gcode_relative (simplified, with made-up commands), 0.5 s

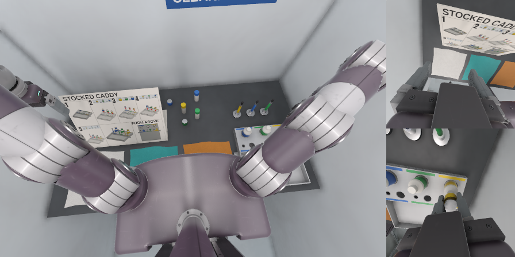R 305 -513 124, -1 1 -100, 34 -94 -1, 30. L 337 462 342, 0 0 -100, 0 -100 0, 94. Base. Head -6 66. Camera 1 -6 855, 40 -4 -91, -10 -100 0

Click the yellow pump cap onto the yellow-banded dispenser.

T1 G91 G1 X0.2 Y-0.6 Z-10.0 A0.0 B0.0 C0.0 S18.3
